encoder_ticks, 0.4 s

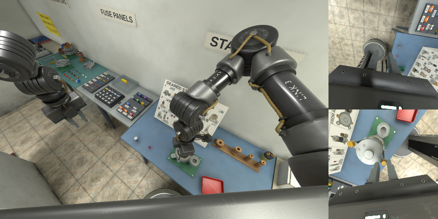R joints 98 5 -117 133 -66 -11 -62, 329 -97 225, 0 -1 -100, -99 -11 0, 21. L joints -46 140 37 129 -54 13 34, 420 320 356, 0 0 -100, 72 -69 0, 26. Torso joints 939. Base. Camera 126 -4 779, 62 -4 -78, -6 -100 0
3160,2106,716,3562,1301,1918,1338,21,1524,3644,2471,3518,1435,2192,2437,26,939,0,0,2048

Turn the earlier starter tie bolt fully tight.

3189,2158,725,3559,1301,1951,1116,21,1523,3643,2471,3518,1435,2191,2436,26,939,0,0,2048
